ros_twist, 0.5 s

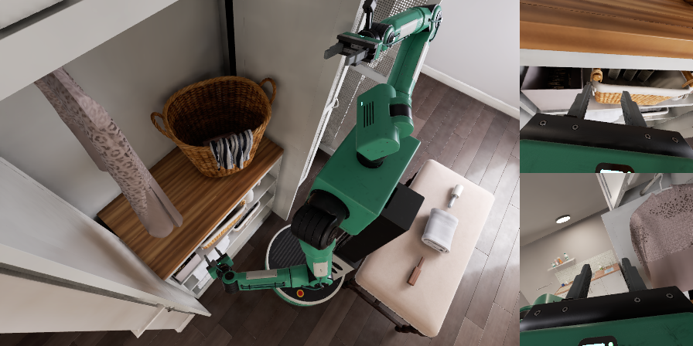R 254 -30 1171, 13 97 19, 97 -9 -23, 50. L 400 443 271, 83 -23 -51, -25 -97 3, 49. Camera 62 574 1636, 27 -40 -87, -79 -61 3

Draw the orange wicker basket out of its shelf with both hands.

right_twist: {linear: {x: -0.104, y: -0.176, z: 0.049}, angular: {x: 0.16, y: -0.34, z: 0.28}}
right_gripper: {position: 0.050}
left_twist: {linear: {x: 0.009, y: -0.014, z: -0.099}, angular: {x: 0.04, y: -0.02, z: 0.24}}
left_gripper: {position: 0.049}
